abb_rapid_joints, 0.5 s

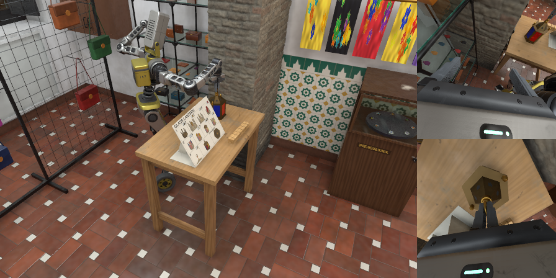R joints 86 67 -69 102 -88 107 -67, 422 -351 221, 0 0 -100, 98 19 0, 5. L joints 95 133 -40 132 -35 81 -22, 205 335 406, 66 -41 -63, -58 -81 -9, 110. Torso joints 433. Base. Camera -317 -2187 1223, 28 76 -59, 94 -35 -1
T_ROB_R: MoveAbsJ [86.0,67.1,-69.3,101.5,-88.2,107.0,-66.8], vmax, fine, tool0;
T_ROB_R: g_MoveTo 5.0;
T_ROB_L: MoveAbsJ [95.2,133.3,-40.4,132.0,-35.0,80.8,-21.8], vmax, fine, tool0;
T_ROB_L: g_MoveTo 110.0;
Set_torso [433.4];
Set_base [0.0,0.0,0.0];

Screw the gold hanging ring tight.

T_ROB_R: MoveAbsJ [87.7,67.3,-71.5,101.4,-87.6,106.4,-19.7], vmax, fine, tool0;
T_ROB_R: g_MoveTo 5.9;
T_ROB_L: MoveAbsJ [95.1,133.2,-40.3,131.9,-35.0,80.9,-21.7], vmax, fine, tool0;
